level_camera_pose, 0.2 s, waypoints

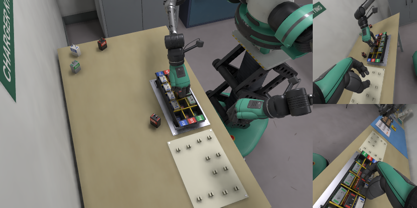R 104 852 708, -6 98 20, 31 21 -93, 24, tips 15 26 124, 24 65 125, 6 65 125, -10 43 56, -22 42 51. L 285 747 484, -4 100 2, 88 5 -47, 13, tips 15 -33 124, 24 -61 126, 6 -61 125, -10 -41 66, -22 -39 60. Base. Camera 1751, 0 80 59, 100 0 0
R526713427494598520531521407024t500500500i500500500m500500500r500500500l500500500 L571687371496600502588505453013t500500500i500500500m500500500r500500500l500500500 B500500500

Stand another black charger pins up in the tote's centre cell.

R526719427493598519531520407010t500509498i499496499m500496499r500499500l501498502 L571687371496600502588505453015
